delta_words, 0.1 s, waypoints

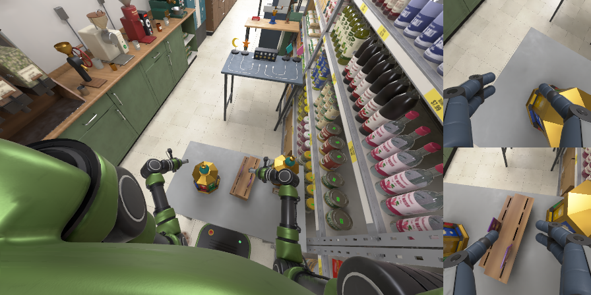R 215 795 364, -1 82 57, 100 2 0, 59, tips 0 -39 146, 12 38 147, -12 37 147. L -263 795 407, -9 85 52, 98 -2 20, 69, tips 0 44 145, 12 -43 147, -12 -43 146. Base. Camera 1006, 0 84 54, 100 0 0

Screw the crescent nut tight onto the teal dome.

done
